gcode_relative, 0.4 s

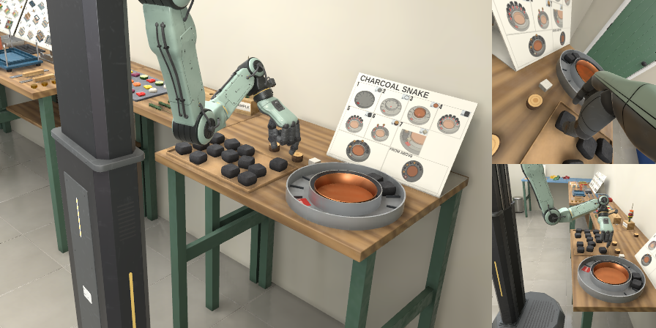R 540 65 77, 1 -1 -100, 20 -98 1, 30, tips 19 23 149, 20 90 150, 8 53 89, -13 49 80. Base. Camera -647 -1196 836, 57 70 -43, 78 -63 3

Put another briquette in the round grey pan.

G91 G1 X-1.6 Y3.1 Z-4.4 A-0.2 B-0.1 C0.0 S29.5
